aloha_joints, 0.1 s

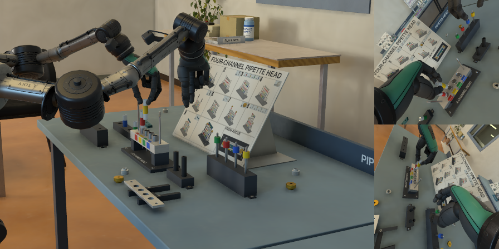R joints 83 41 -49 72 90 -85 -35, 612 -210 220, 1 1 -100, 49 87 1, 33, tips 15 23 124, 24 71 125, 6 71 125, -10 40 66, -22 39 60. L joints 81 27 -61 92 55 -81 32, 588 25 177, -1 0 -100, -91 42 1, 9, tips 15 -33 124, 24 -56 126, 6 -58 125, -10 -41 63, -21 -40 57. Torso joints 230. Base. Camera -50 -1624 548, 41 88 -24, 91 -42 0
[1.416, 0.465, -1.057, 1.609, 0.958, -1.405, 0.555, 0.09, 0.015, -0.033, 0.124, 0.024, -0.056, 0.126, 0.006, -0.058, 0.125, -0.010, -0.041, 0.063, -0.021, -0.040, 0.057, 1.451, 0.718, -0.849, 1.259, 1.574, -1.478, -0.607, 0.34, 0.015, 0.023, 0.124, 0.024, 0.071, 0.125, 0.006, 0.071, 0.125, -0.010, 0.040, 0.066, -0.022, 0.039, 0.060, 0.230, 0.000, 0.000, 0.000]

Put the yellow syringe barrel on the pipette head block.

[1.380, 0.476, -1.068, 1.619, 0.931, -1.372, 0.561, 0.00, 0.015, -0.036, 0.124, 0.024, -0.055, 0.125, 0.006, -0.057, 0.125, -0.010, -0.041, 0.063, -0.021, -0.040, 0.056, 1.450, 0.718, -0.849, 1.260, 1.574, -1.478, -0.606, 0.34, 0.014, 0.023, 0.124, 0.024, 0.070, 0.126, 0.006, 0.071, 0.125, -0.011, 0.040, 0.066, -0.021, 0.039, 0.059, 0.230, 0.000, 0.000, 0.000]
